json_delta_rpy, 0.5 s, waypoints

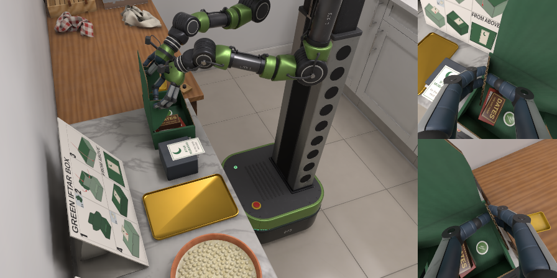R 578 -103 1019, 63 -29 -72, -41 -91 1, 0, tips 0 -3 140, 12 7 147, -12 16 145. L 580 88 1019, 64 27 -72, 39 -92 0, 0, tips 0 5 141, 12 -8 147, -12 -12 144. Base. Camera 753 1055 1837, -24 -65 -72, -94 35 0

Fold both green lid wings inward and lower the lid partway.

{"right": {"position": {"x": -10.1, "y": 1.9, "z": -1.2}, "rotation": {"roll": 1.4, "pitch": -4.4, "yaw": -7.3}, "thumb": {"thumb_x": 0.0, "thumb_y": 10.2, "thumb_z": -5.3}, "index": {"index_x": 0.0, "index_y": -29.0, "index_z": -18.0}, "middle": {"middle_x": 0.0, "middle_y": -11.4, "middle_z": -4.6}}, "left": {"position": {"x": -10.3, "y": 3.0, "z": -3.4}, "rotation": {"roll": -0.6, "pitch": -4.2, "yaw": -6.1}, "thumb": {"thumb_x": 0.0, "thumb_y": -13.4, "thumb_z": -7.4}, "index": {"index_x": 0.0, "index_y": 32.2, "index_z": -20.6}, "middle": {"middle_x": 0.0, "middle_y": 4.1, "middle_z": -1.2}}, "base": {"forward": -0.2, "left": 0.0, "turn_left": 0.0}}
